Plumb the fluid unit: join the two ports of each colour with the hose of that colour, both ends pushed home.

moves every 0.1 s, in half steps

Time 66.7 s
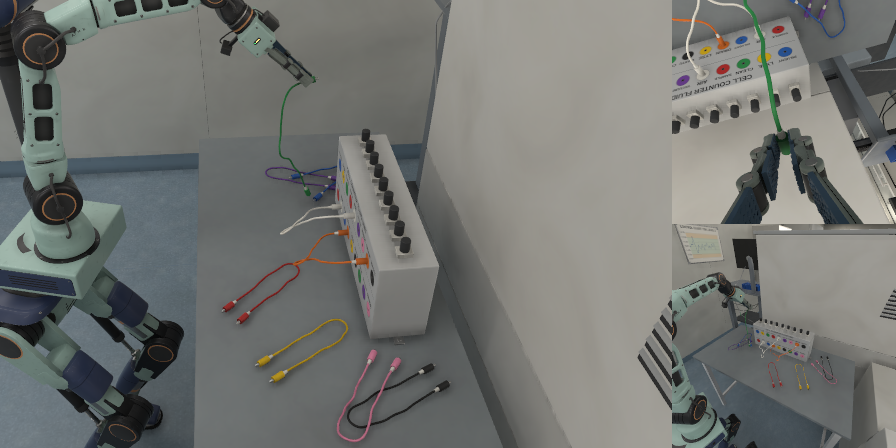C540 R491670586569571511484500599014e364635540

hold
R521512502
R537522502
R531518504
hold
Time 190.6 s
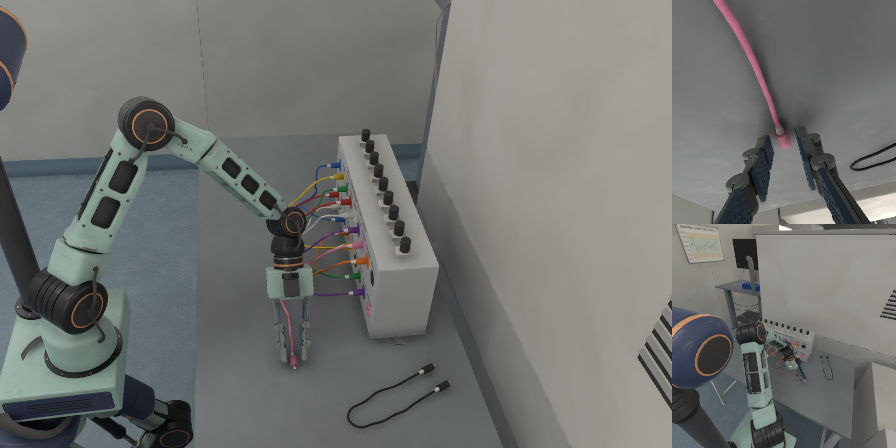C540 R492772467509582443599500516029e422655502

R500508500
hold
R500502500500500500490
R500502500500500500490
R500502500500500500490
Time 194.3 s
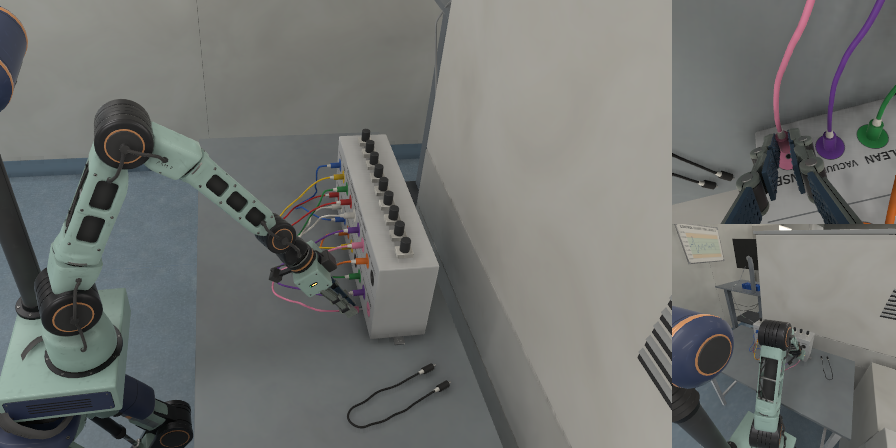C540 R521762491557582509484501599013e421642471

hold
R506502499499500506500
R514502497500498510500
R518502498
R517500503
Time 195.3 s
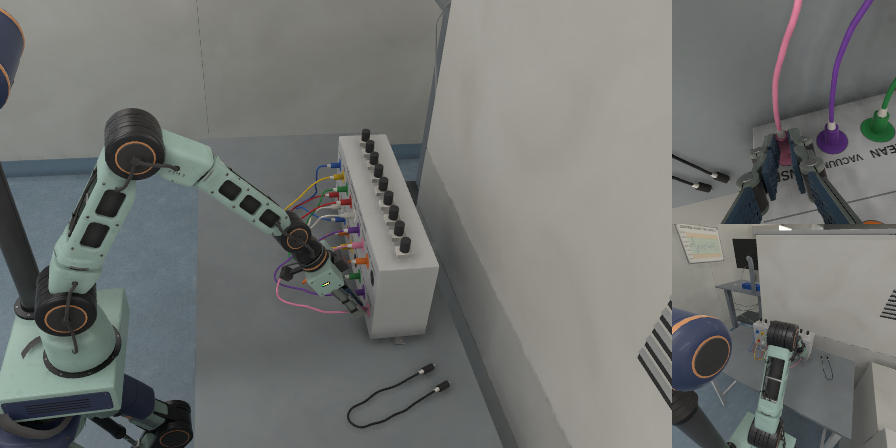C540 R526762491553585509483500599014e427644468

R551496508504500489500
R551496508504500489500
hold
R534494505502500491500
R519496502503500493500
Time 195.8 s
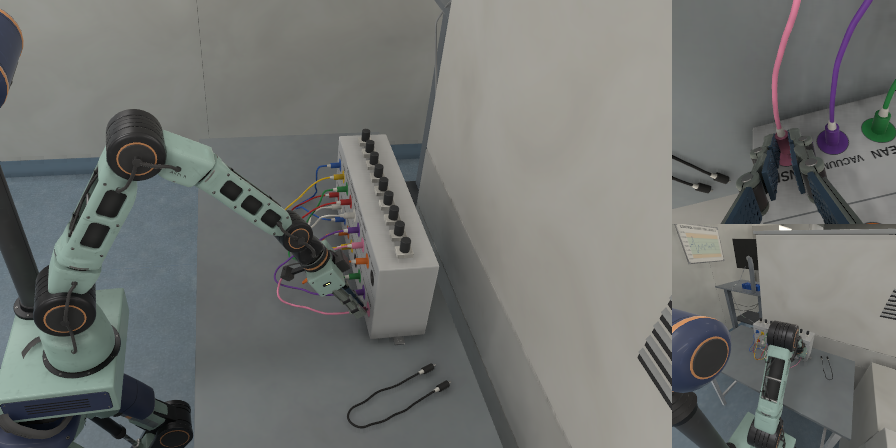C540 R526762492552585509483500599013e428644467

R511496502501500496500
R504496499
R504496499
hold
hold
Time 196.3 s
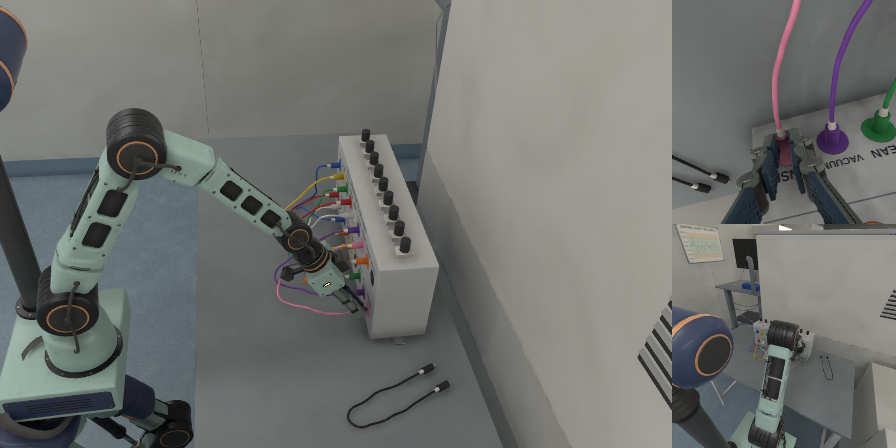C540 R526762492552585509483500599013e427644467

R510492500497502513500
R515488503495502524500
R527490504
R538494506503500493500
R551494508503500485500
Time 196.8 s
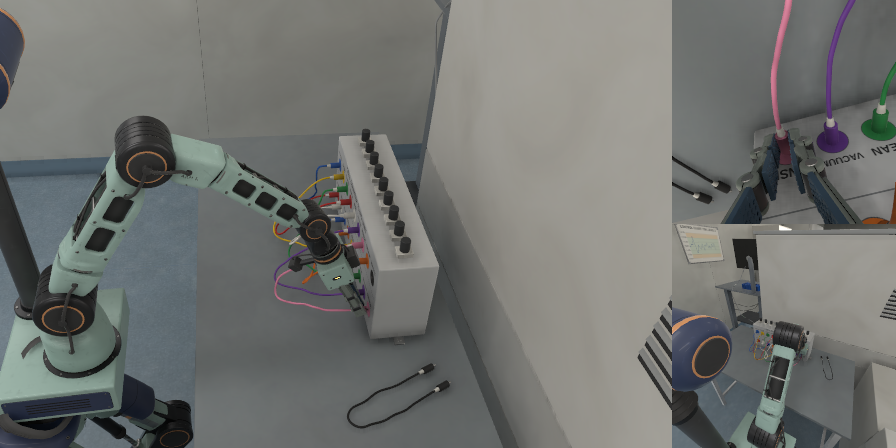C540 R527761492540591506484500599013e432646465

R559494510503500483500
R553494509
R549492508
R532494506504500489500
R513494501503500493500
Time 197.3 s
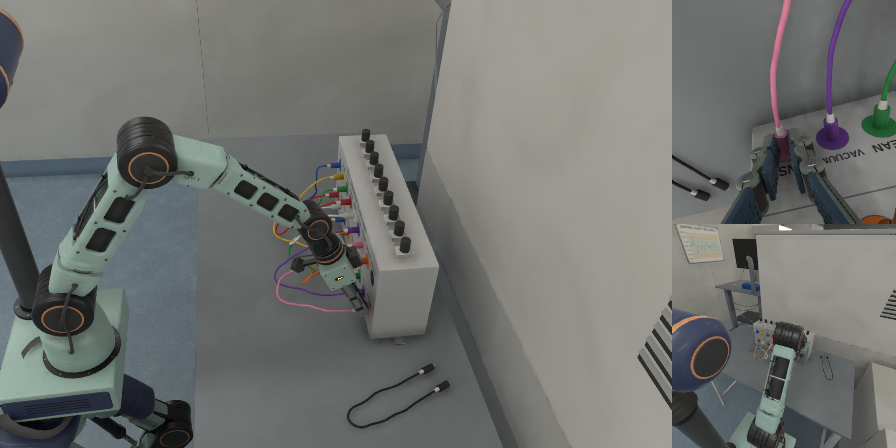C540 R529762492541591507484500599013e432647465

R504494499501502496500
R498494498500502498500
R496494499
hold
hold
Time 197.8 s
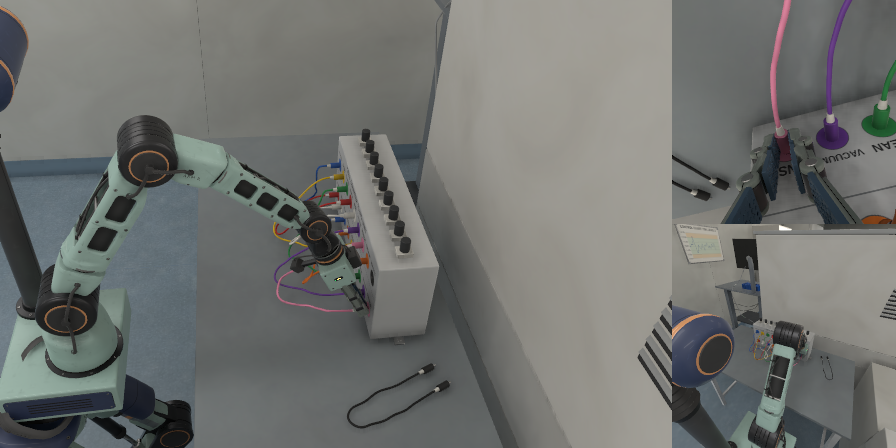C540 R529762492542591507484500599013e431646466

R498498498500500500515
R500500500
hold
R498498500
R479474496
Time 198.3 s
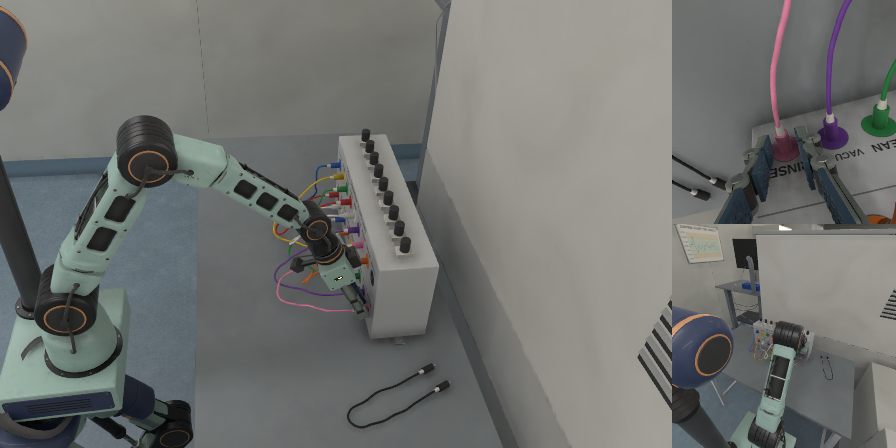C540 R528761492542591507484500599029e431646465

R458444493500500502500
R441418490500496508500
R432408488497492517500
R432404477495490524500
R439412464493486526500
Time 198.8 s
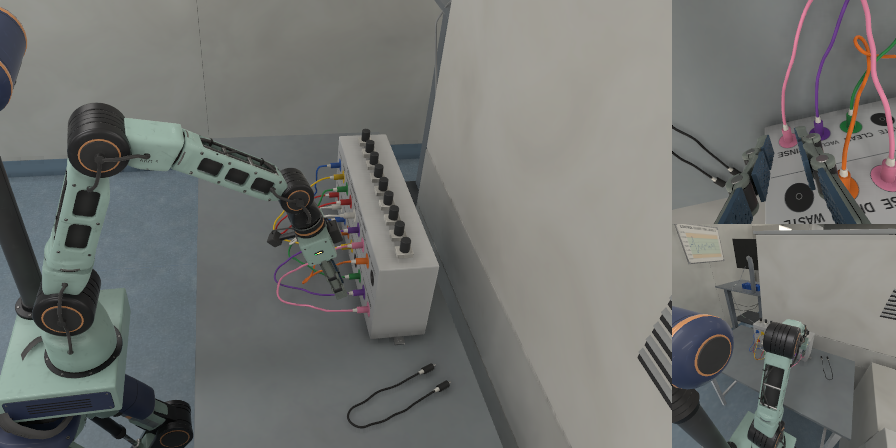C540 R513740488532594507479500598029e414638460

R467448431495484524500
R500490400497484515500
R533524393499484506500
R555540403500486498500
R581550428502486491500
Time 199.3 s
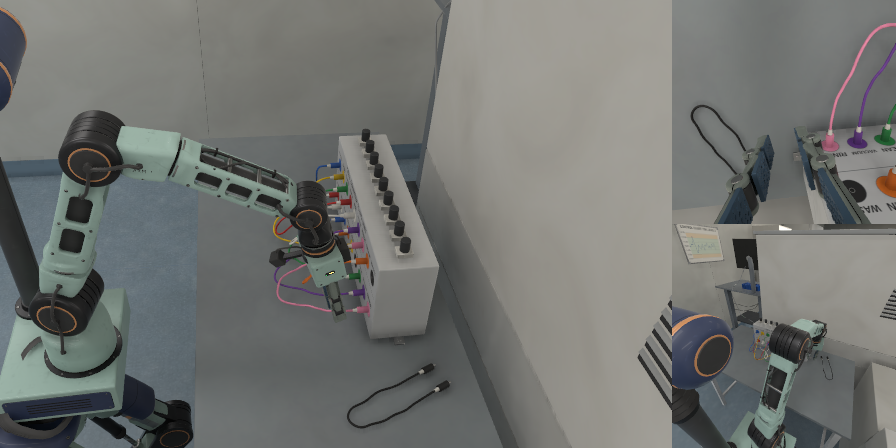C540 R515738465522597508465500594029e417639454

R600548452505486487500
R612544477507486482500
R616542496508488480500
R620540508510488478500
R619540512510488478500
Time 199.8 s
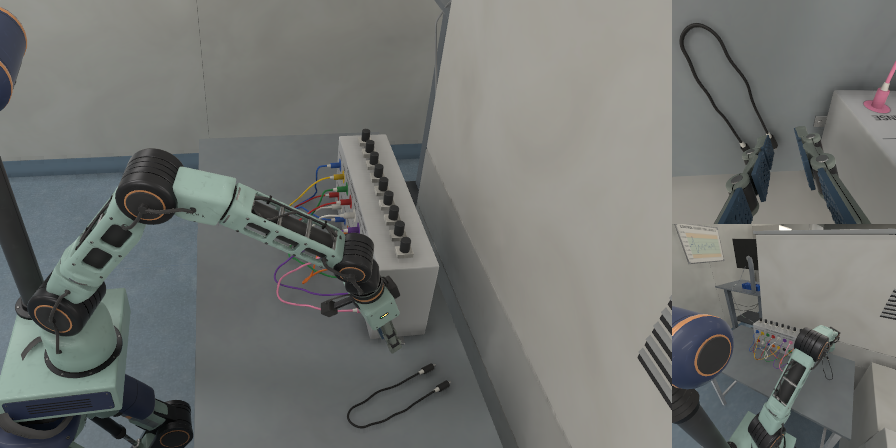C540 R544750459534592518453499588029e440651446

R602546511510490481500
R582554511509494484500
R551556508506496489500
R524550505
R509528502
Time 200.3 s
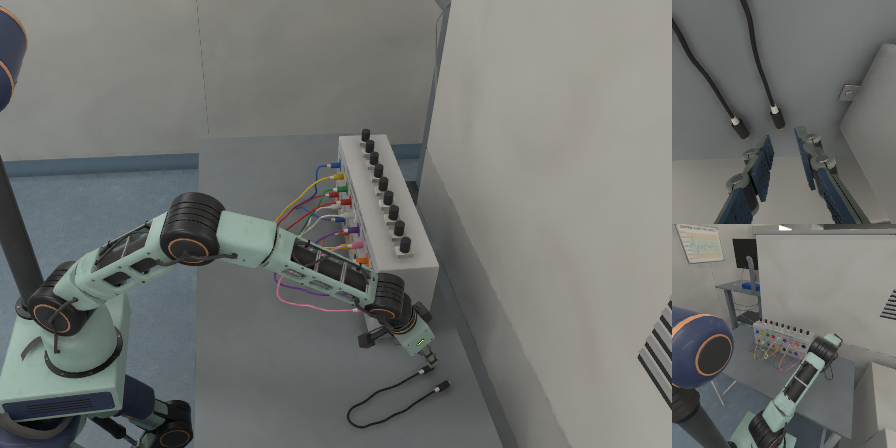C540 R562763460541587526448499585029e454665440

hold
R500500502
hold
hold
hold
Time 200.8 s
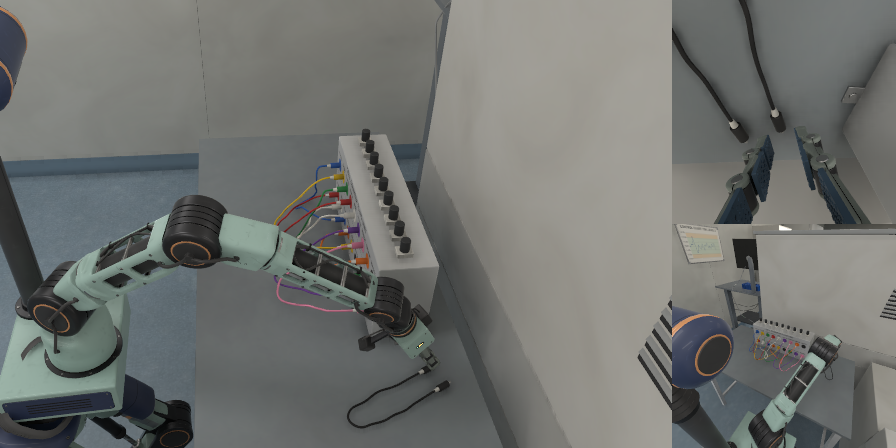C540 R563765461542587526448500585029e454666440

R502512498500498498500
R501524496
R501536496
R502536500
R500530500
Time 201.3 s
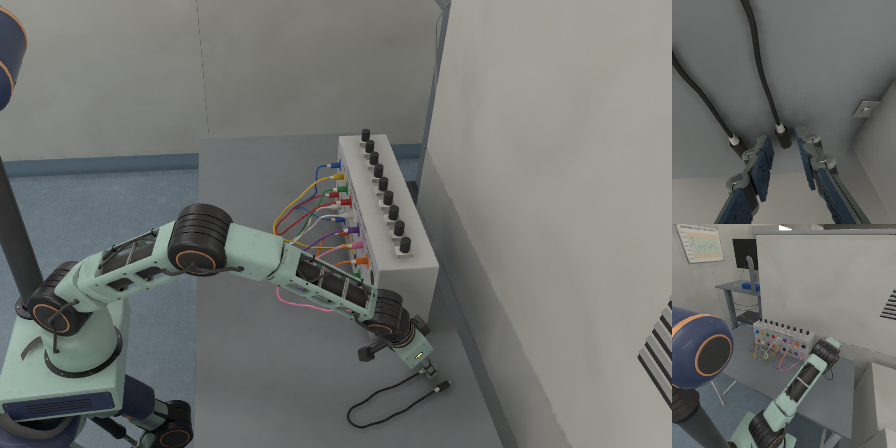C540 R563773460543586526447500585029e456669438

R500518500
R498508500
hold
hold
R498506500500500500490
R498506500500500500490
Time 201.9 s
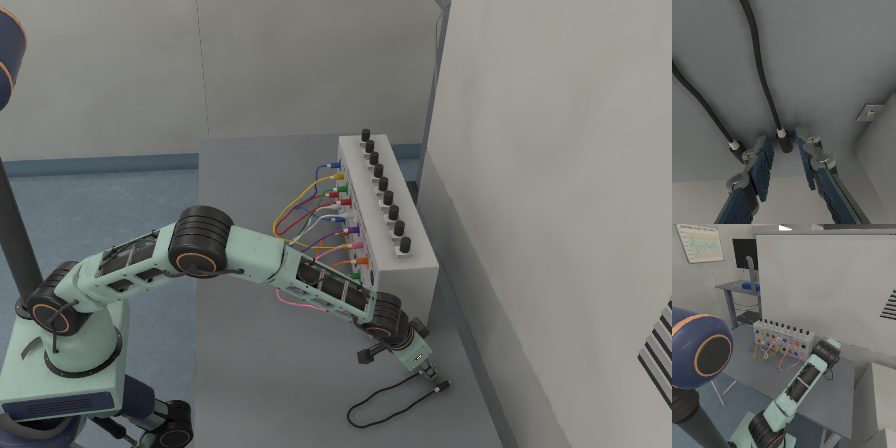C540 R563774460543586526447501585029e457669438

R500506500500500502490
R502506498498500502490
R500506500498500500491
R498504500500500500493
hold
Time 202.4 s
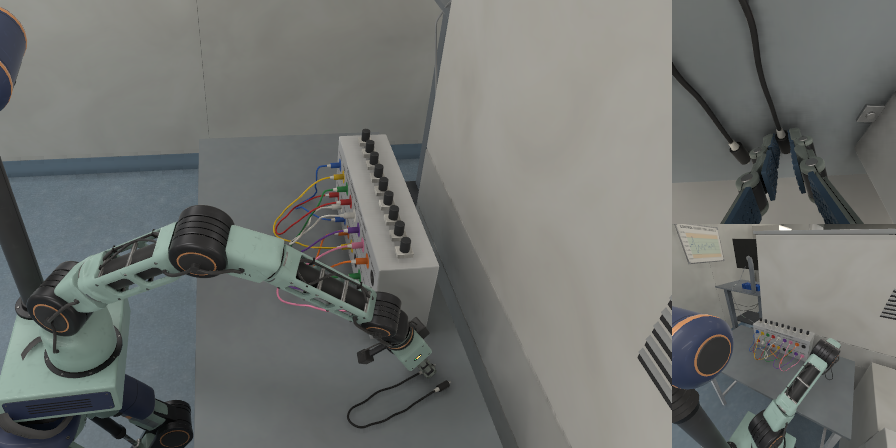C540 R563774460543586526447501585014e457670438

hold
hold
R500504500
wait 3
Re502498518
Re505496534
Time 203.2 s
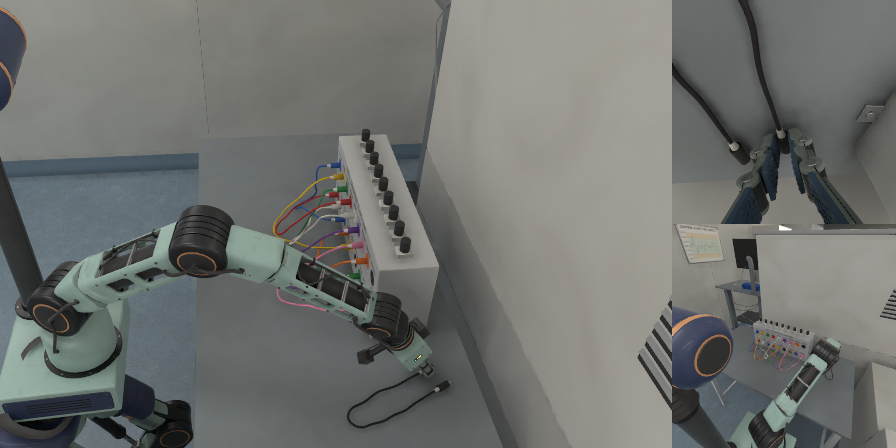C540 R563774460543586527447500585013e457669439

R500506500e505496542
Re505498542
Re505500542
R498500498e503498542
R492472500498500502500e490484533
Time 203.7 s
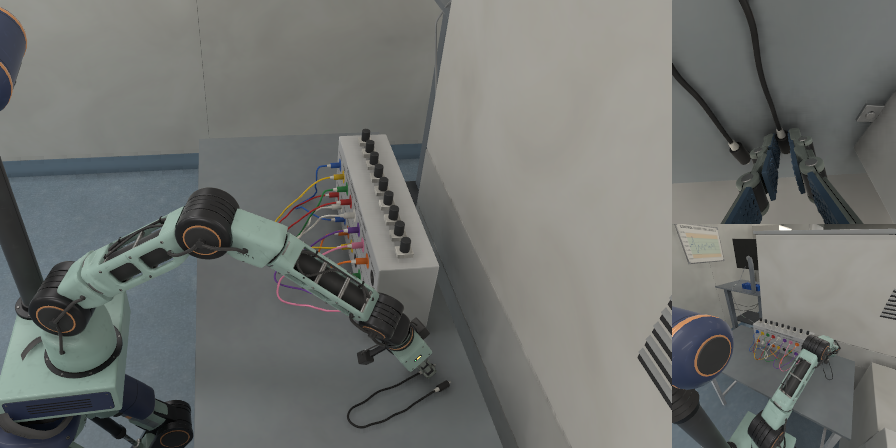C540 R563774460543586527447500585013e458668449

R481442498498502502500e472464522
R448430495497504505500
R412446492495504507500
R389464488496506509500
R379480488496506511500
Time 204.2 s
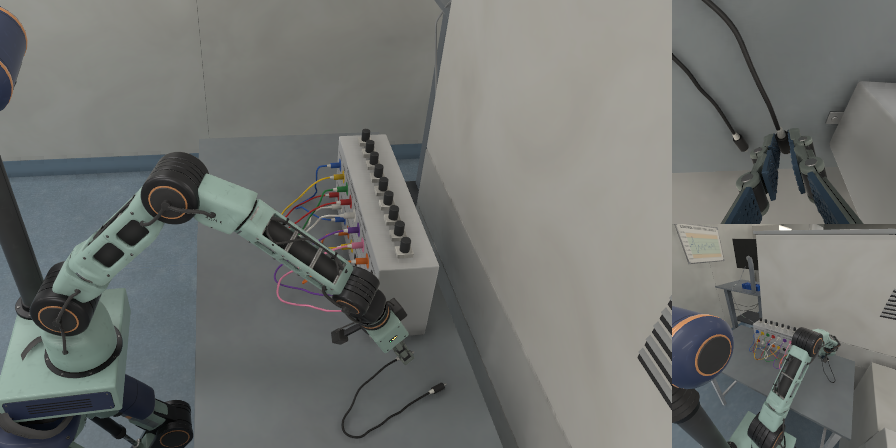C540 R546760458541588523450501587013e443653454

R377488489494506511500
R377486489494508511500
R379476490495508513500
R384466494495508513500
R393448498495508513500
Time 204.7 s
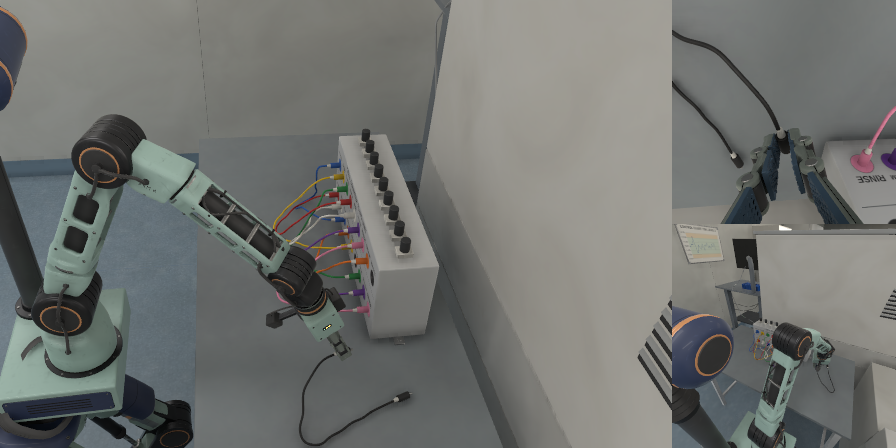C540 R514754456534593516457501590013e418639456

R405430504495508513500
R422414510495508515500
R442400516495508515500
R463390520495508513500
R476384523497508513500
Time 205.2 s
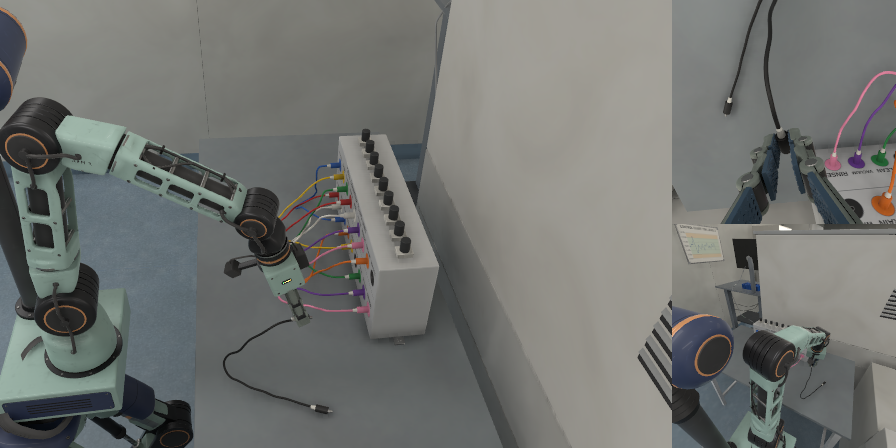C540 R494729459525596509464500593013e394634454

R482384530498508511500
R485392544498508509500
R484426571499508504500
R486466599500508500500
R488510609503506493500
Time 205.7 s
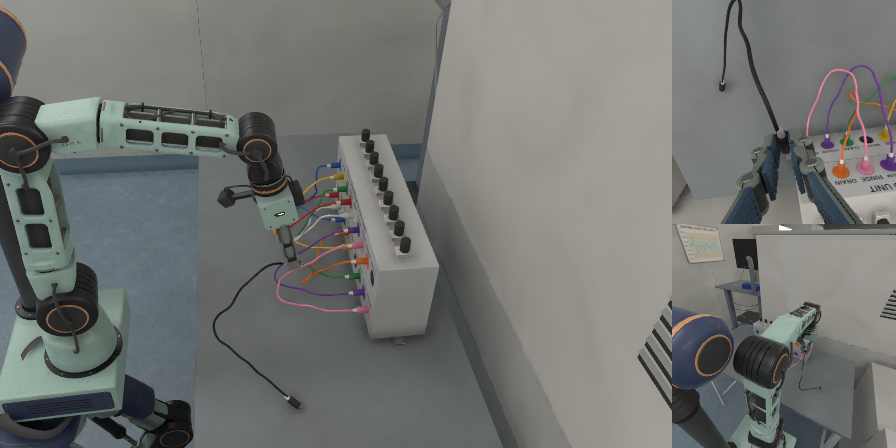C540 R490707474520598506472500596013e389633455

R490540610504506489500
R492554608506506489500
R494558608506504489500
R496560607505504487500
R497560605503504487500
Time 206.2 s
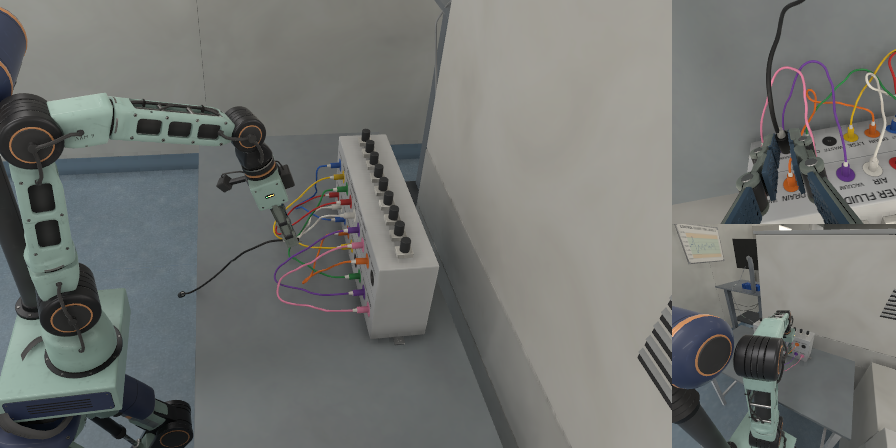C540 R488721504531595507477500597013e391633458

R505566601503504487500
R514576595505504487500
R530584577505504487500e552514554
R545588560505504487500
R559592539503504487500
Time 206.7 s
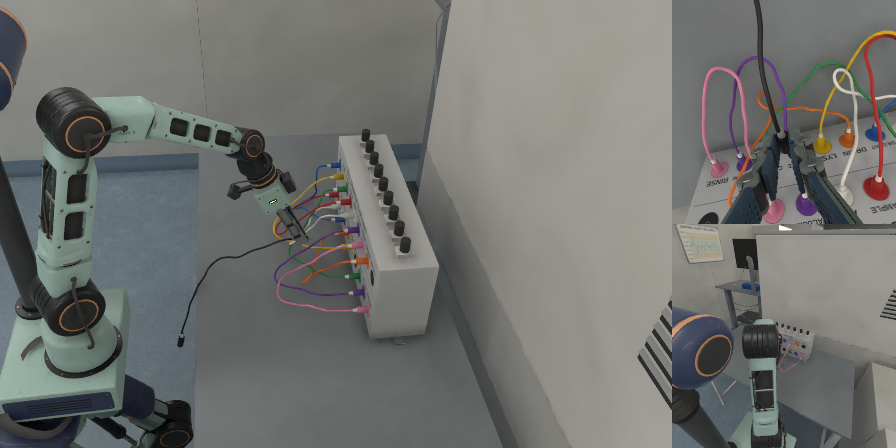C540 R492739525541591508481500598013e405637471

R572590520503504487500
R574576511504504491500
R569558508503502493500
R560542506
R550532504
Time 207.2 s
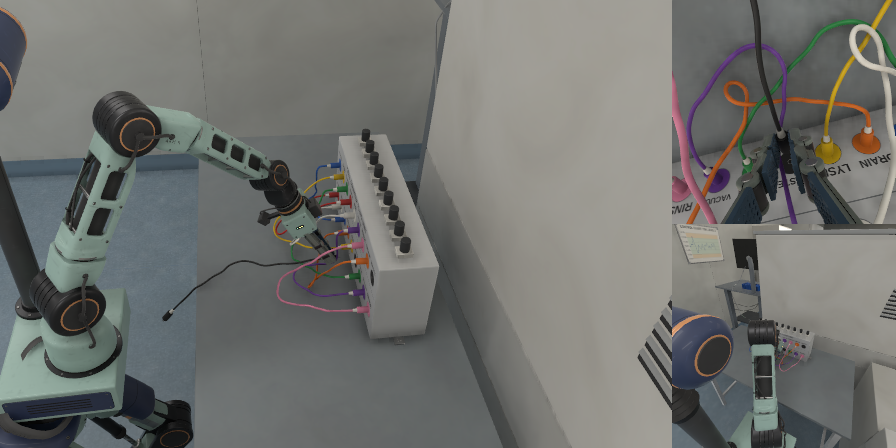C540 R511760531549587508484500599013e421645484

R529518502
R512508500
hold
R502502498
hold
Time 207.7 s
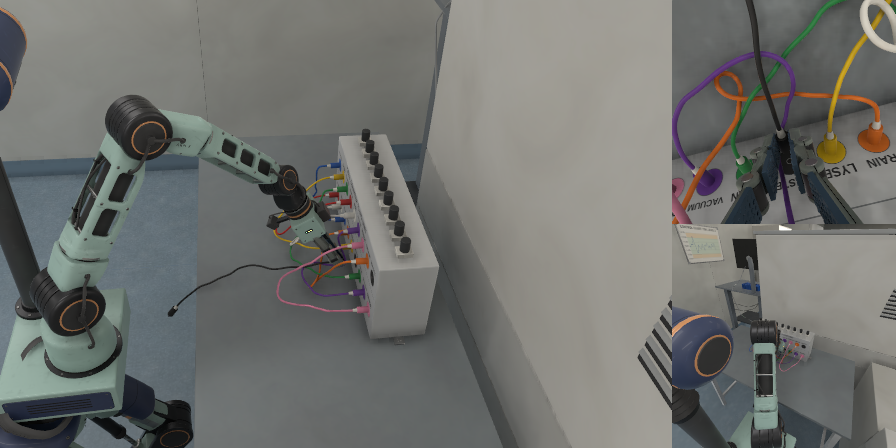C540 R515762531549587508484500599013e424647486

hold
hold
hold
hold
hold
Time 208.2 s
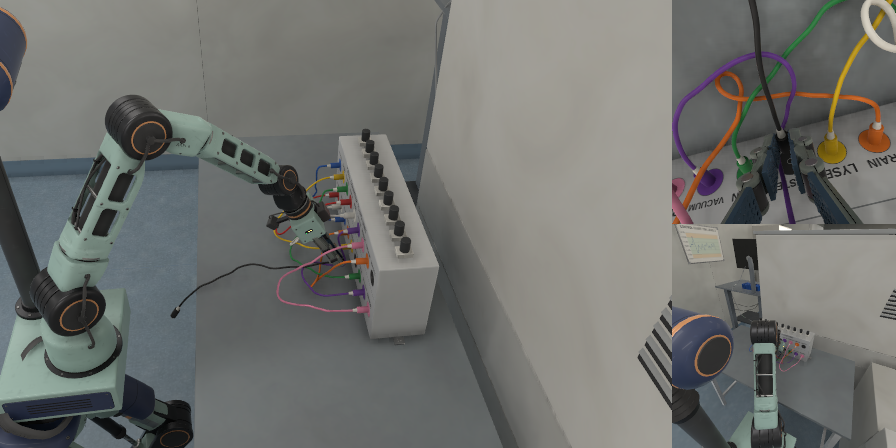C540 R515762531549587508484500599013e423647486

hold
hold
R506500501
R515500501
R521500502
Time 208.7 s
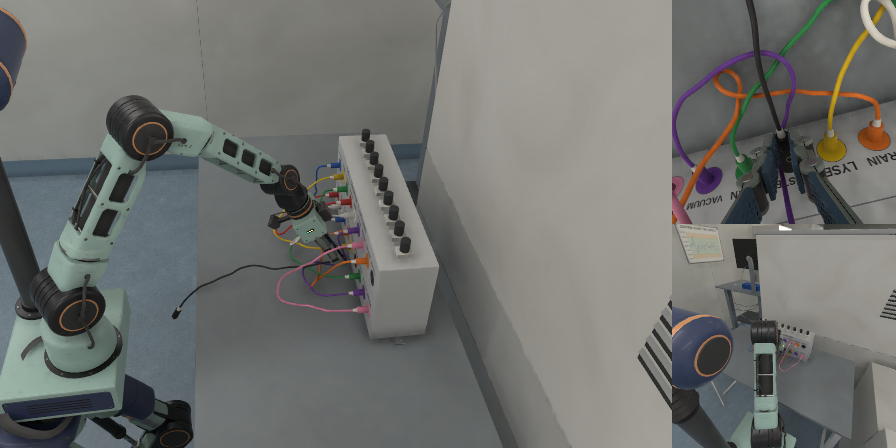C540 R516762531549587508484500599013e424648486

R525500501
R525502503
R524504505500500498500
R527504504501500496500
R536504507503500493500
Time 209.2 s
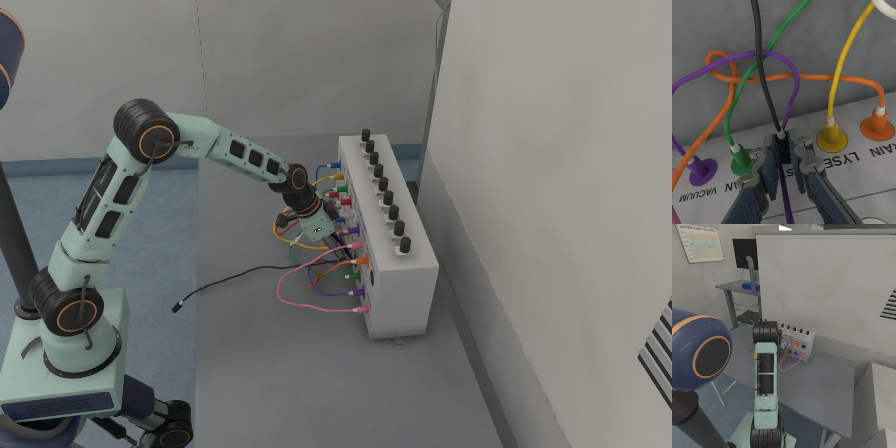C540 R520761532549587508484501599013e427650486

R544502507502500491500
R551502510504500489500
R551502510
R542502507
R530502506503498495500
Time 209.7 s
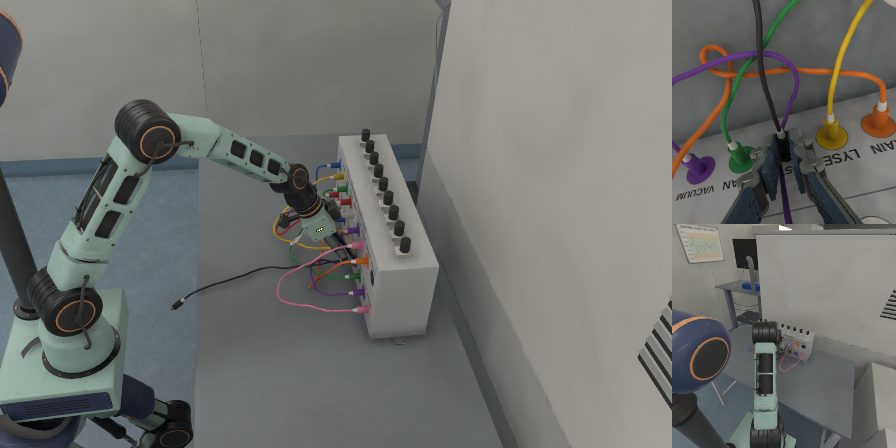C540 R521761532550586507485501599013e428650487

R515502503502498500500
R504502501502498500500
R500504500502498502500
R498504500
hold
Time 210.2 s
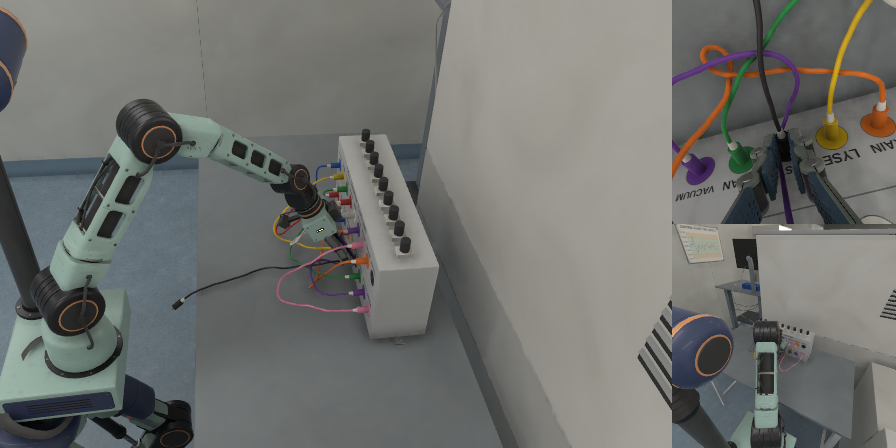C540 R522761532550586508484500599013e427650486

hold
R498502500500500502515
hold
R500502500
hold
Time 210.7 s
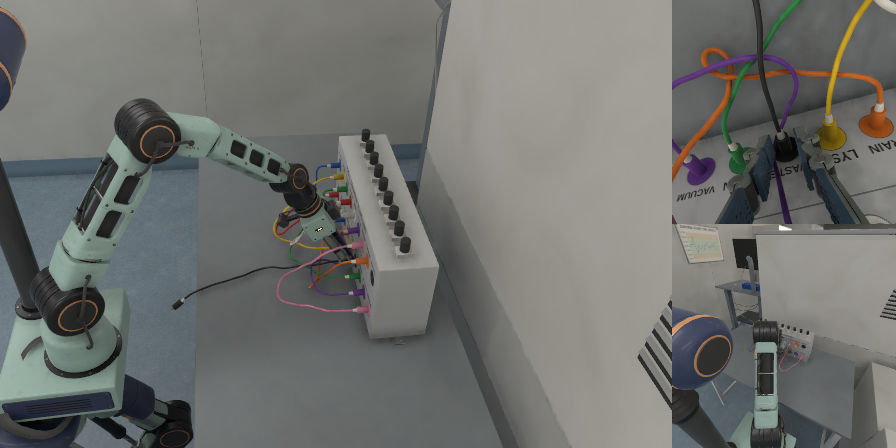C540 R521761532549587508484500599029e427649486

R500498500
R481474498
R460446494
R441418490499498504500
R432408490498500511500
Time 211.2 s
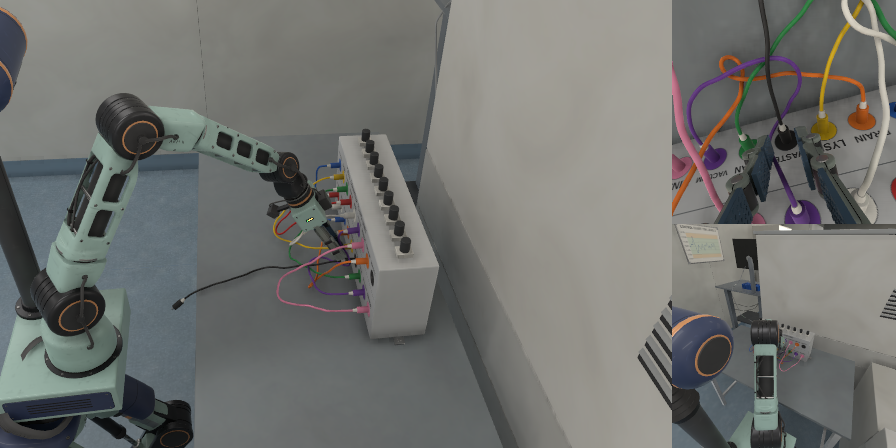C540 R513751531548587508484500599029e419644480

R430402488497500515500
R432406490497500517500
R445422491497500515500
R462448494496500511500
R482472500
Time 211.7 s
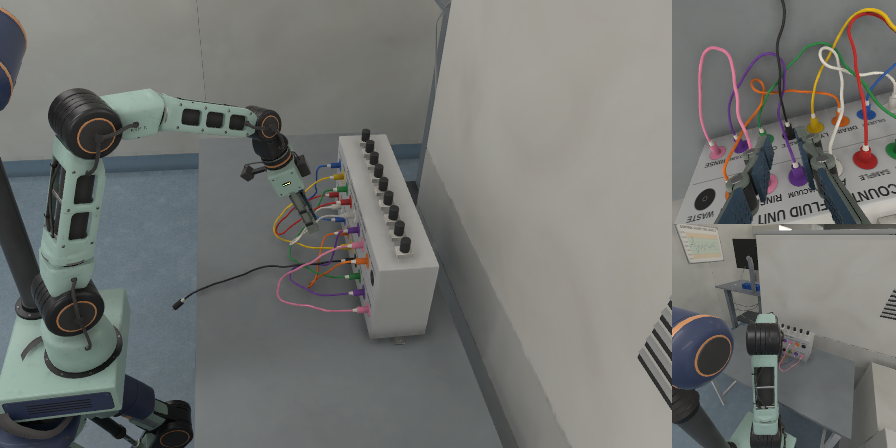C540 R498729528538592506484500599029e407637470

R492492502
hold
R500500500
hold
hold
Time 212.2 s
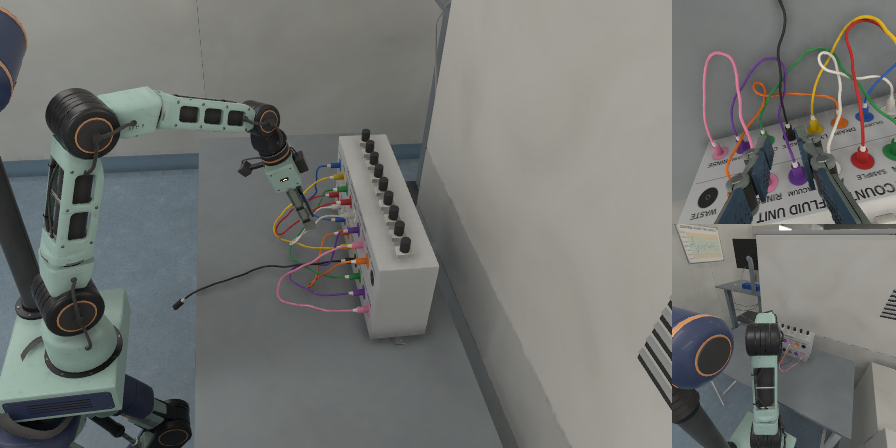C540 R497728528537593506484500599029e406637470

B498503500
B494508500
B490514500
B487519501
B484523501
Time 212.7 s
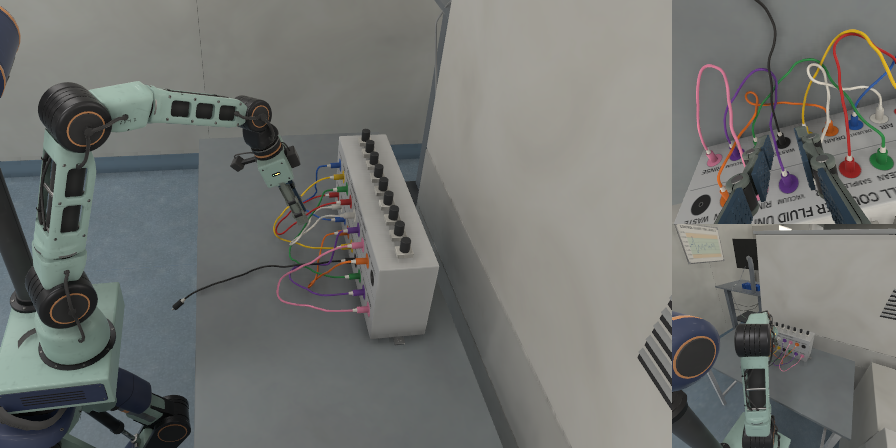C540 R491728534537593506484500599029e402637475

B481526500
B479530500
B477533501
B476535501
B474536501
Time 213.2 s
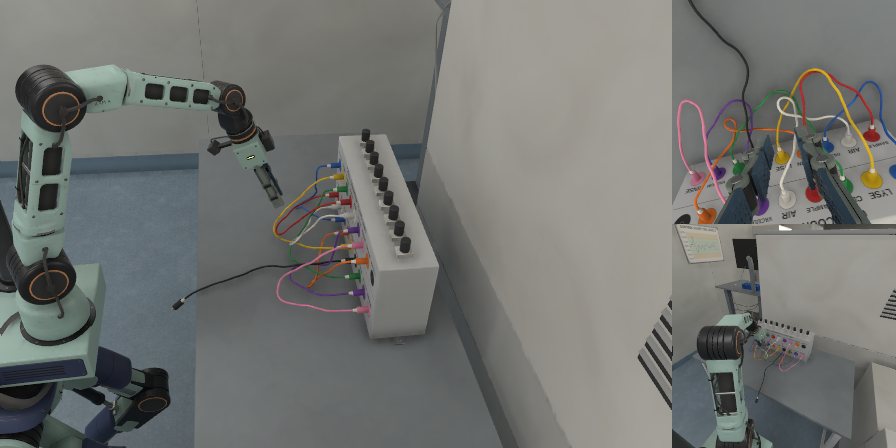C540 R476728549537593506484500599029e387637489

B474536501
B475536501
B476535500
B477533500
B478530501
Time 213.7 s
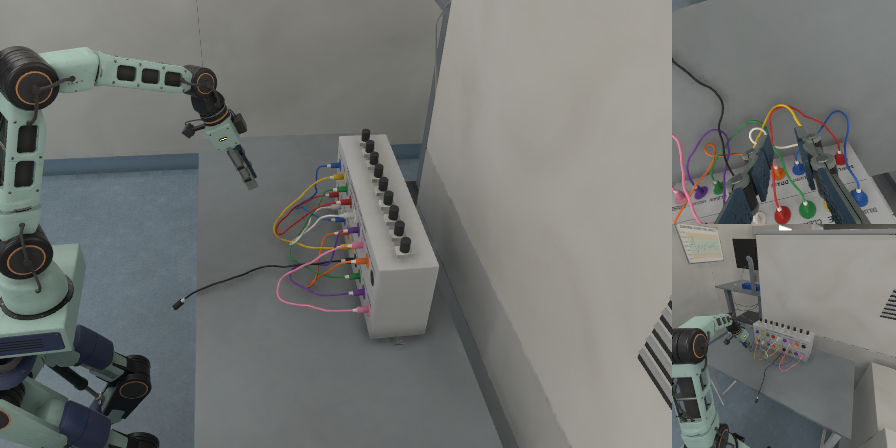C540 R459728566537593506484500599029e370637506

B481527501
B483524500
B487519500
B490514500
B494508500
